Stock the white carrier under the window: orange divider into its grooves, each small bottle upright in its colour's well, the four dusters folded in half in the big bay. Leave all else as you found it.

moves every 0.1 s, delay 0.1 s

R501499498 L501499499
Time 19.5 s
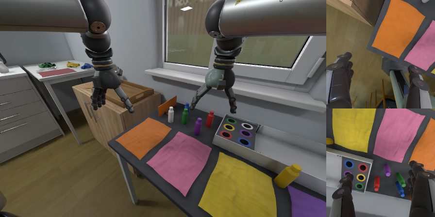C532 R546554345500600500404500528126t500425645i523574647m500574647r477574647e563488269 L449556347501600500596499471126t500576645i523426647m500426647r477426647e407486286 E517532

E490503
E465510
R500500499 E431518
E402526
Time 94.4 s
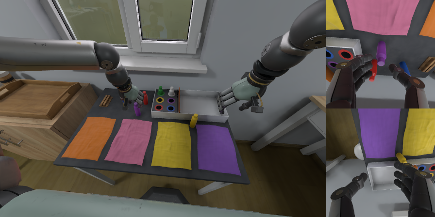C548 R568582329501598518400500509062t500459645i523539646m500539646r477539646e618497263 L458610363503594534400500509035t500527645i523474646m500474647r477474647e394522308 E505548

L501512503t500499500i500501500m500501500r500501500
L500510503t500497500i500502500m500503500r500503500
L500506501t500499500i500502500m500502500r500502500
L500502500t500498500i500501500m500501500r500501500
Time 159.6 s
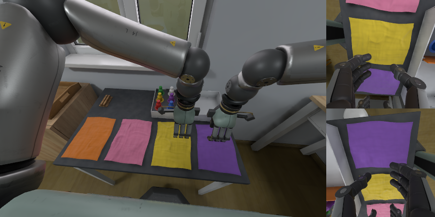C548 R553604314500600500491500400043t500469645i523529647m500530647r477529647e612503280 L517604319500600500508500600043t500531645i523470647m500470646r477470647e448506315 E505548

hold
B500496500
B498484500
B497469500
B496456500
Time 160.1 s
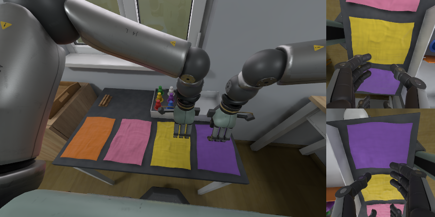C548 R553604314501600500491500400043t500469645i523529647m500530647r477529647e616503279 L517604319501600500508500600043t500531645i523470647m500470646r477470647e452506314 E505548

B495449500
B495449500
B496457500
B497470500
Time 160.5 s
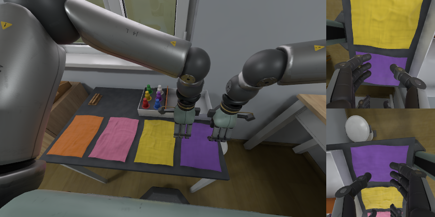C548 R552605314500600500491500400043t500469645i523529647m500530647r477529647e613503279 L516604319500600500508500600043t500531645i523470647m500470646r477470647e449506315 E505548

B498486500
hold
hold
L499499499500501500500
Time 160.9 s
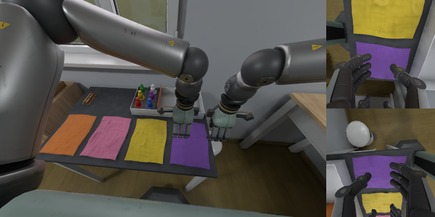C548 R552604314500600500491500400043t500469645i523529647m500530647r477529647e611503280 L516604319500600500508500600043t500531645i523470647m500470646r477470647e447506315 E505548

hold
hold
hold
hold
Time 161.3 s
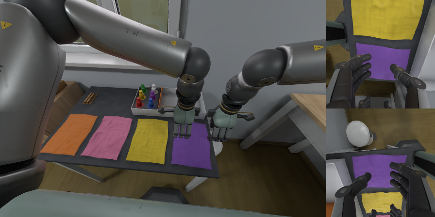C548 R553605314500600500491500400043t500469645i523529647m500530647r477529647e612503280 L517604319500600500509500600043t500531645i523470647m500470646r477470647e448506315 E505548

hold
hold
R499502499 L500502499
R499505499 L500505500
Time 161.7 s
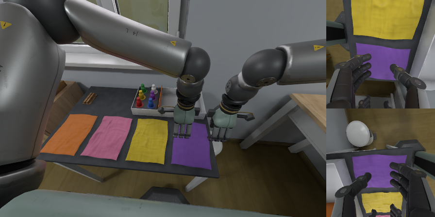C548 R553604314500600500491500400043t500469645i523529647m500530647r477529647e612503280 L517604319500600500509500600043t500531645i523470647m500470646r477470647e448506315 E505548

R497511500500501500500 L500511501500501500500
R496516501 L500516501
R495520501500501500500 L500520501500501500500
R495522501500501500500 L501523502
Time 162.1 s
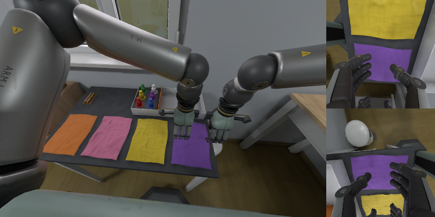C548 R552610315500600500490500400043t500469645i523529647m500530647r477529647e611507284 L517610320500600500510500599043t500531645i523470647m500470646r477470647e450510317 E505548

R495524501500502500500 L501524502501502500500
R495524501 L501524501
R495523501501501500500e498522515 L501523502500501499500
R495523501501501500500e498524515 L501523502500501499500
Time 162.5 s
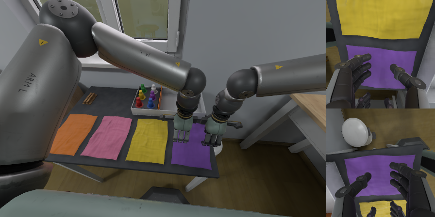C548 R550621315500600500488500401043t500469645i523529647m500530647r477529647e609514290 L518621321499600500512500599043t500531645i523470647m500470646r477470647e453517320 E505548

R496521501500501500500 L500521501
R497518501500501500500 L500518500500501500500
R498515500 L500515500
R499511499 L500512499
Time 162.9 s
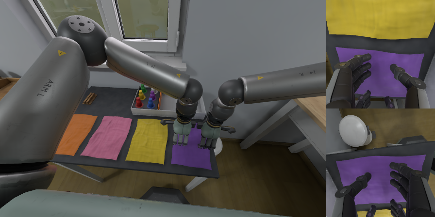C548 R548630316500600500486500401043t500469645i523529647m500530647r477529647e608520295 L518630322500600499514501599043t500531645i523470647m500470646r477470647e455522321 E505548

R499508498 L499508499
R499504499 L499504499
hold
hold
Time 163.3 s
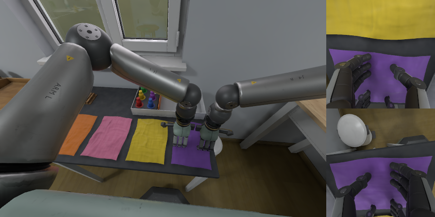C548 R548634316500600500486500401043t500469645i523529647m500530647r477529647e608522296 L518633322500600500514501599043t500531645i523470647m500470646r477470647e456524322 E505548

R499499499
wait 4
R498499499
hold
hold
hold
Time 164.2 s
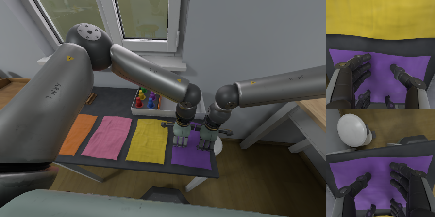C548 R548633316500600500486500401043t500469645i523529647m500530647r477529647e607522296 L518633322500600500514500599043t500531645i523470647m500470646r477470647e456524322 E505548

L499500499
R499500499 L499501499
R499501499 L499501499
R500501499 L499501499
R500501499 L499501499
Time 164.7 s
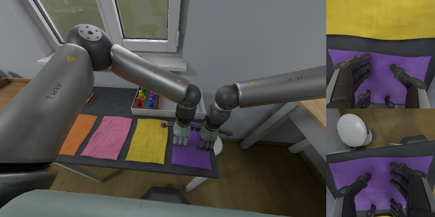C548 R548634316500600500486500401043t500469645i523529647m500530647r477529647e607523296 L518634322500600500514500599043t500531645i523470647m500470646r477470647e456524322 E505548

R499501499 L499501499
R499501500 L499501500
R499501500 L499501500
L499501499
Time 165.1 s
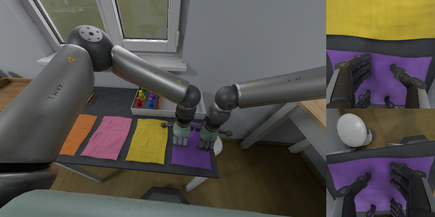C548 R548635316500600500486500401043t500469645i523529647m500530647r477529647e607523296 L518635322500600500514500599043t500531645i523470647m500470646r477470647e456525322 E505548

R499500499 L499501499
R499501499 L499501499
hold
Rr500501500
hold
Ri500501500
Rt500504500i500497500m500496500r500497500 Lt500496500i500504500m500503500r500504500
Rt500505500i500495500m500495500r500495500 Lt500495500i500505500m500505500r500505500
Lr500505500
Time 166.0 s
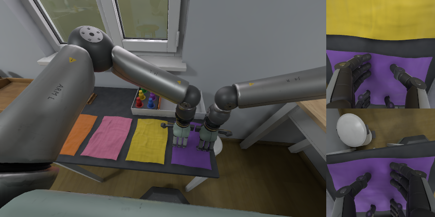C548 R548635316500600500486500401043t500469645i523529647m500530647r477529646e607523297 L518635322500600500514500599042t500531645i523471647m500471646r477472647e456525322 E505548

Rt500506500i500495500m500494500r500495500 L499501498t500495500i500505500m500505500r500505500
Rt500506500i500495500r500495500 Lt500499500i500505500m500505500r500505500
R499500499i500495500m500499499 Li500505500r500505500
Rt500506499i500495500r500495500 Li500506500m500504500r500505500
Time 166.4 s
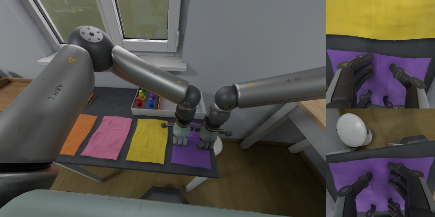C548 R548635316500600500486500401037t500473645i523523647m500528647r477523646e607523297 L518635322500600500513500599035t500530645i523475647m500477646r477478647e456525322 E505548

Rt500506499i500495500r500495500 Li500506500m500504500r500505500
R499501499t500506499i500495500 Lm500504500r500505500
Ri500495500r500495500 Li500507499m500504500r500505500
Rt500505500i500495500r500495500 Li500507499m500504500r500505500
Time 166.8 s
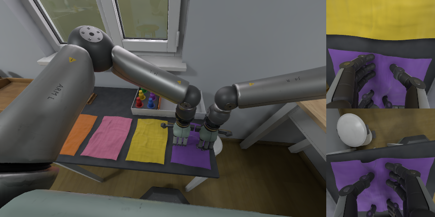C548 R548635316500600500486500401033t500477645i523519647m500528646r477518646e607523297 L518635322500600500513500599031t500531645i523478647m500481646r477483647e456525322 E505548

Rt500505500i500494500 Li500507499m500504500r500505500
Rt500505500r500495500 Li500506500m500504500r500505500
Rt500505500i500499499r500495500 Li500505500m500504500r500505500
R500500500t500505500r500495500 Li500505500m500504500r500505500
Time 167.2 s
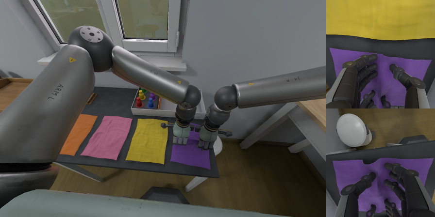C548 R548635316500600500486500401029t500481645i523517647m500528646r477513647e607523297 L518635322500600500513500599027t500530645i523485647m500486646r477488647e456525322 E505548

Rt500505500r500495500 Li500506500m500505500r500505500
Rt500506500r500495500 Li500506499m500505500r500506499
R499501499r500495500 Li500502499m500505500r500506500
Rt500506499r500495500 Lm500505500r500505500
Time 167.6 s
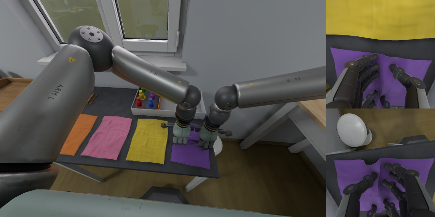C548 R548635317500600500486500401025t500485646i523516646m500528646r477507647e607523297 L518635322500600500513500599021t500530645i523486647m500491647r477494647e456525322 E505548

R499501498t500501499r500495500 L499501500m500505500r500505500
Rr500495500 Lm500505500
Rt500511496i500496499m500496500r500496498 Lm500505500
Rt500521490i500491497m500490498r500492495 Lt500495499i500502499m500502499r500504498
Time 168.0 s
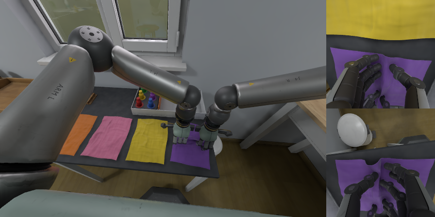C548 R548635317500600500486500401025t500485645i523516646m500528646r477502647e607523297 L518635322500600500514500599016t500530645i523487647m500496647r477498647e456525322 E505548

Rt500527486i500487495m500486497r500489493 Lt500484495i500508497m500506496r500508496
Ri500489496 Lt500475491i500513495m500510494r500512494
Rt500512493i500492497m500492498r500493497 Lt500474490i500513495m500511494r500512494
R499500499t500507497i500493498m500493498 L499500499i500510496m500509496
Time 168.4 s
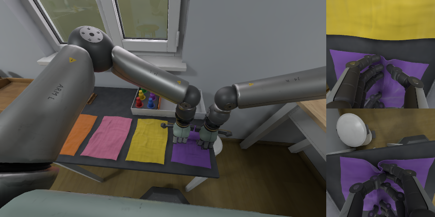C548 R548635316500600500486500401000t500507636i523506643m500519645r477493641e607523296 L518635322500600500514500599000t500518642i523496643m500501644r477506643e456525322 E505548

Rm500492498r500496499 L499500499t500482492i500506498m500511496
R500500499t500507497r500496499 L499501499t500482492m500512495
Ri500496499m500491497r500495498 L499502499i500502500m500513495
R500501499t500508496r500495498
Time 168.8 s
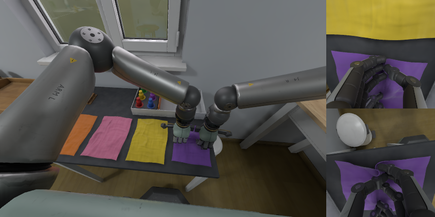C548 R548635316500600500486500401000t500507637i523502642m500519645r477492642e607524297 L519636322500600500514500599000t500516642i523504641m500500645r477510641e456526322 E505548

Rt500508495i500496499m500490497
Rt500509495i500496499 Lt500481491i500501500
Rm500489497
Ri500496498
Rt500509494 Li500501500
Rt500510494i500495498 L499501499
R500501499 L499501499500500500500
hold
Rm500488496
Rt500510493
R500501499i500495498
hold
R500500499
L499500499
R500498499 L499498499
R500495499 L499495499
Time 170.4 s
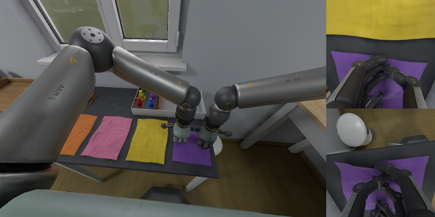C548 R548635316500600500486500401000t500508638i523501643m500519646r477492642e608523296 L519635322500600500514500599000t500516643i523505641m500500645r477510641e456525322 E505548

R500492499 L498491500
R499489499 L498489500
R499488499 L498488499
R499488499m500487496 L499488499
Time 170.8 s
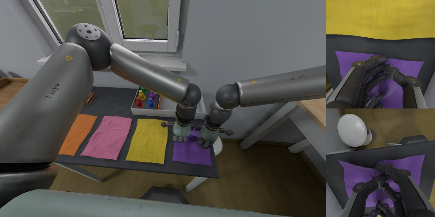C548 R548632316500600500486500401000t500508638i523498642m500519646r477491642e608521295 L518632322500600500514500599000t500516643i523505641m500500645r477510641e455523321 E505548

R499488499 L499488499
R500488499 L499488499
R500490499 L499491500m500514494
L499495500
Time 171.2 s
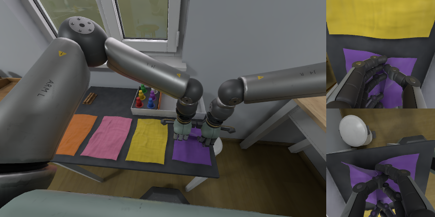C548 R548627316500600500486500401000t500508638i523498642m500519646r477491642e609519293 L519627322500600500514500599000t500516643i523505641m500500645r477510641e454520321 E505548

Ri500498499
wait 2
Rt500511493
R499498499
R499496499 L499497499
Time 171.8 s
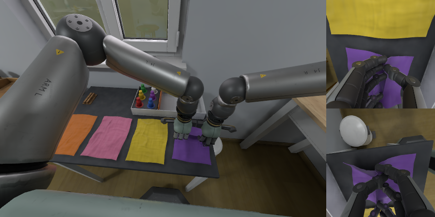C548 R548626316500600500486500401000t500508638i523497642m500519646r477491642e609518293 L519626322500600500514500599000t500516643i523505641m500500645r477510641e454520321 E505548

R499494500 L499494499
R499489500t500511492m500486495 L499489499
R499484499i500499500 L499484499
R499480499m500485495 L499479499r500502499
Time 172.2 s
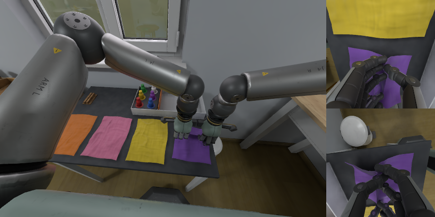C548 R548623316500600500486500401000t500509639i523496641m500520646r477491642e609516291 L519623321500600500514500599000t500516643i523505641m500500645r477511641e453517320 E505548

R499477499e500486492 L498477499
R499476499e500485491 L498476500
R498476499 L499477500
R498477501 L499478501
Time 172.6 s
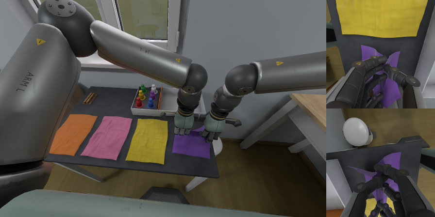C548 R548613316500600500486500401000t500509639i523496641m500520646r477491642e610510288 L518613322500600500514500599000t500516643i523505641m500500645r477511641e451512318 E505548

R498478503 L498478502e496486493
R497479505501499500500 L497479505501499500500
R496480508502499500500 L496480507502498500500
R495481511503498499500 L494481509503498499500
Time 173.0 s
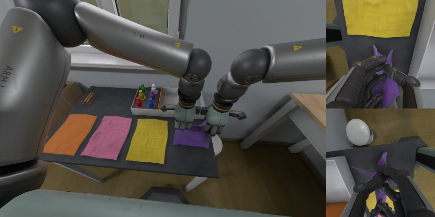C548 R547604318500600501487501401000t500509639i523496641m500520646r477491642e609506285 L518604324500600501513499599000t500516643i523505641m500500645r477511641e449506315 E505548

R495482513503498499500 L494482511503498499500
R495483513503498499500 L493483511503498500500
R495484512503498500500 L494484510503498500500
R495486511502498500500e492491500 L495486509502498500500
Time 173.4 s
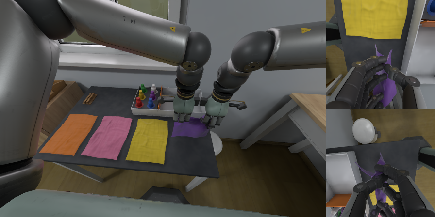C548 R545596324501600505490505401000t500509639i523496641m500520646r477491642e607502284 L516596328501600505510495599000t500516643i523505641m500500645r477511641e446502313 E505548

R496489509502498500500 L495489508502498500500
R497491508 L496491506502498500500
R498493505501499499500 L497493505
R498495503501499499500 L498495503501499500500
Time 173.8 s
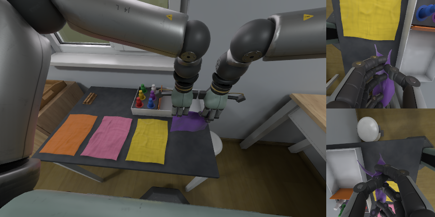C548 R544592328500600508493508401000t500508639i523496641m500520646r477491642e604500284 L514592332501600508507492599000t500516643i523505641m500500645r477511641e445500312 E505548

R498497501501500500500 L498497501
R499498500
hold
hold
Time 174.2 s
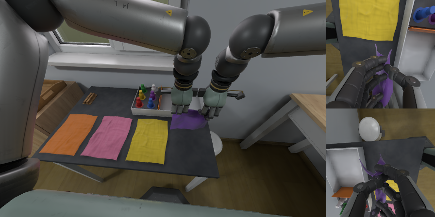C548 R544591329500600508493508401000t500509639i523496641m500520646r477491642e604500284 L514591333500600509507491599000t500516643i523505641m500500645r477511641e445500311 E505548

hold
hold
hold
hold
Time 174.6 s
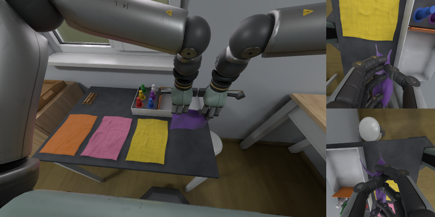C548 R544591329500600508493508401000t500509639i523496641m500520646r477491642e604500284 L514591333500600509507491599000t500516643i523505641m500500645r477511641e445500311 E505548

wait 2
R499499501 L499499501
R499498504501500500500 L498498504501500500500
R499498509502500500500 L498498509502500499500
R498498513502500499500 L497498513502500499500
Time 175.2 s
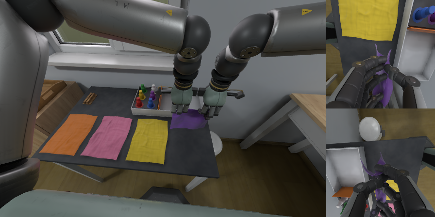C548 R544591331500600509493509401000t500508639i523496641m500520646r477491642e603500285 L514591334501600509507491599000t500516643i523505641m500500645r477511641e444500311 E505548

R497497519503500499500 L497497519503500500500
R497497523504500499500 L496497523504500500500
R497496526504500500500 L496496527504500499500
R497496528504500500500 L496496529504500499500
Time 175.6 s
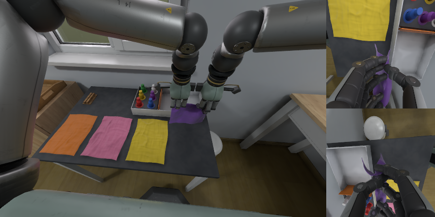C548 R543590340501599514493514401000t500508639i523496641m500520646r477491642e599500288 L513590343501599514507486599000t500516643i523505641m500500645r477511641e445500311 E505548

R497496529505500499500e485499509 L496496530505500500500e505499499
R497496529505500499500e484498509 L497496529505500500500
R497495530505500499500 L496495529505500499500
R497497529505500500500 L497497529505500499500
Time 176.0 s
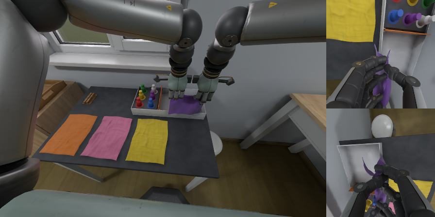C548 R541588353502598520494520402000t500508639i523496641m500520646r477491642e593500292 L512588357502598520507480598000t500516643i523505641m500500645r477511641e446500311 E505548

R498500529505500500500 L498500529505499500500
R500502529505500499500 L499502529505499500500
R501505528505500499500 L501505528505500499500
R501507528506500499500 L501507528506500499500
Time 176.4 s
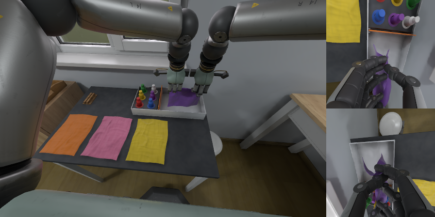C548 R541589367502597526494526404000t500508639i523495641m500520646r477491642e589502296 L511589370502596526506474596000t500516643i523505641m500500645r477511641e449503313 E505548

R502508528506500499500 L501508528506500499500
R502507528506500500500 L502508527505500499500
R502509527506500500500e490510510 L502509527506500499500
R502510526505500499500 L502510526506500500500
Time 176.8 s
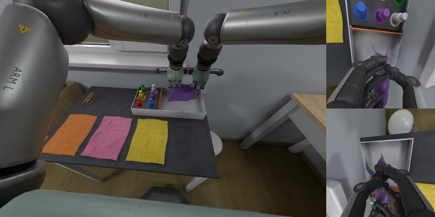C548 R542593380503594534494534406000t500508639i523495641m500520646r477491642e586506300 L512593383503594534506466594000t500516643i523505641m500500645r477511641e453508315 E505548

R502511524504500499500 L502511525504500500500
R502512522504500500500 L502512522503500499500
R502513519 L501513518503500499500
R501511516502500500500 L501511516503500499500
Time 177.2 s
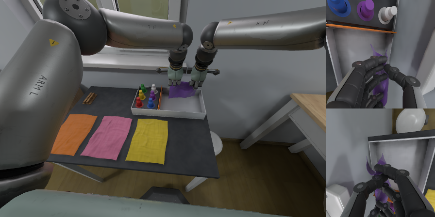C548 R543598391503592539494539408000t500509639i523495641m500520646r477490641e582511304 L513598394503592539506461592000t500516643i523505641m500500645r477512641e458514317 E505548

R500509513502500500500 L501509514
R500508511502500499500 L501508511502500500500
R501506509502500499500 L501506508
R500504507502500500500 L500504506502500500500
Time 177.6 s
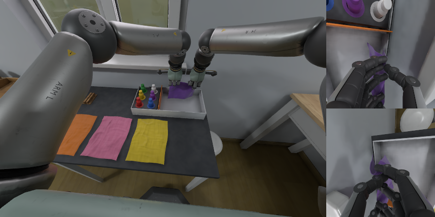C548 R543602397504591541494541409000t500509639i523495641m500520646r477487640e579515306 L514602400503591541506459591000t500516643i523505641m500500645r477512640e461519318 E505548

R499503503 L500503504
R499501502 L500502501
L499500500
R500499499
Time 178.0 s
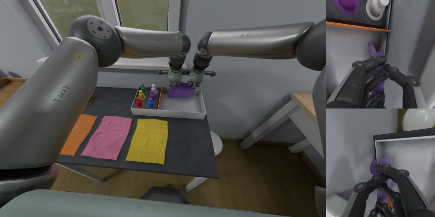C548 R543604399504591542494542409000t500508639i523495641m500520646r477487640e579516307 L514604402503591542506458590000t500516643i523505641m500500645r477512640e462520319 E505548

hold
hold
hold
hold
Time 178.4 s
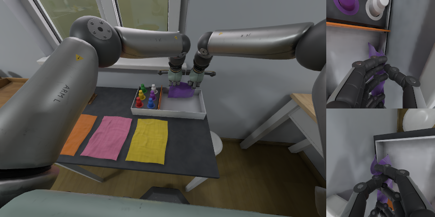C548 R544604399503591542494542409000t500508639i523495641m500520646r477487640e579516307 L514604402503591542506458590000t500516643i523505641m500500645r477512640e462520319 E505548

Le504498498
Le507496497
Le507495496
R499500498 L499500498
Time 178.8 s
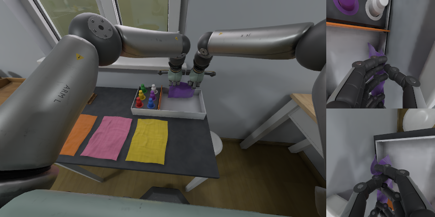C548 R544604399504591542494542409000t500508639i523495641m500520646r477487640e579516307 L514604402503591542506458590000t500516643i523505641m500500645r477512640e463518317 E505548

R499500497 L499500497
R499500495499500500500 L499501494499500500500
R499500492 L498501491498500500500
R498502488498500500500 L498502488498500500500e495506504
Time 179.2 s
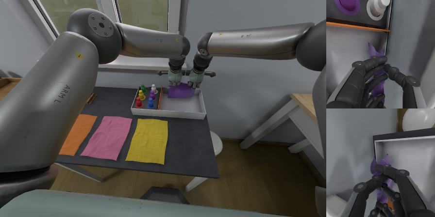C548 R543604398503591541494541409000t500508639i523495641m500520646r477487640e580516307 L514605401503591541506459591000t500516643i523505641m500500645r477512640e462517317 E505548

R498503485497500500500 L498502486497500500500e493508505
R498504484496500500500 L497504484496500500500e495504503
R498505484496500501500 L497505483496500500500
R498506483496500501500 L498506483496500500500
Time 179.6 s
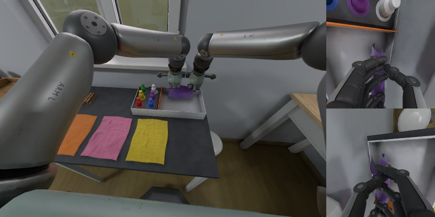C548 R543606392503593537494537407000t500508639i523495641m500520646r477487640e582515306 L513606395503593537506463593000t500516643i523505641m500500645r477512640e459518318 E505548

R498508483496500500500 L498507484496500501500
R498509484496500500500 L498509485496500501500
R498509486495500500500 L498510486496500500500
R499510487495500500500 L498511486495500500500
